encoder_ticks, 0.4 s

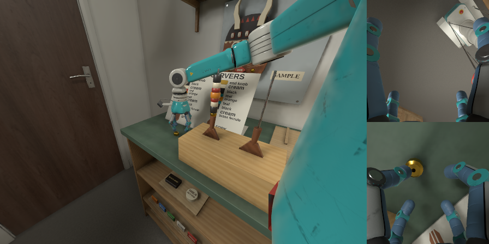R joints 54 68 -70 83 -96 70 -56, 477 -438 838, 0 -1 -100, -13 -99 1, 57, tips 0 -35 123, 35 0 123, 0 35 123, -35 0 123. L joints 112 49 -68 79 -66 111 -30, 455 161 1274, 0 0 -100, 0 -100 0, 126, tips 0 73 123, 73 0 123, 0 -73 123, -73 0 123. Torso joints 479. Base. Head -49 26. Camera 137 -69 1104, 59 -68 -44, -75 -66 0
2663,2819,1254,2990,954,2850,1410,57,0,-35,123,35,0,123,0,35,123,-35,0,123,3324,2609,1280,2942,1302,3312,1705,126,0,73,123,73,0,123,0,-73,123,-73,0,123,479,0,0,2048,1494,2342

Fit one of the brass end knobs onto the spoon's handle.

2685,2810,1257,3019,949,2874,1451,57,0,-35,123,36,0,123,0,36,124,-35,0,123,3324,2608,1280,2942,1302,3312,1705,126,0,73,123,73,0,123,0,-73,123,-73,0,123,479,0,0,2048,1494,2342
